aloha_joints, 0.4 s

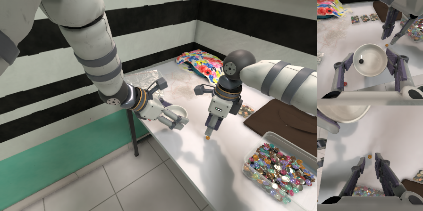R joints 106 9 88 63 90 83 -24, 508 -24 59, 1 6 -100, 98 -22 -1, 26. L joints 148 -3 -4 113 -62 45 -157, 500 99 90, 52 -56 -65, -74 -68 0, 82. Torso joints 397. Camera 131 28 466, 70 24 -67, 33 -94 0
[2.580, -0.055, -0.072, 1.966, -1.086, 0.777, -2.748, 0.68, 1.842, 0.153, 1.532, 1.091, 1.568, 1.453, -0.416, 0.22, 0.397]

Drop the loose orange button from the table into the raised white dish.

[2.580, -0.056, -0.072, 1.966, -1.086, 0.777, -2.748, 0.66, 1.839, 0.107, 1.502, 1.040, 1.553, 1.476, -0.419, 0.22, 0.397]
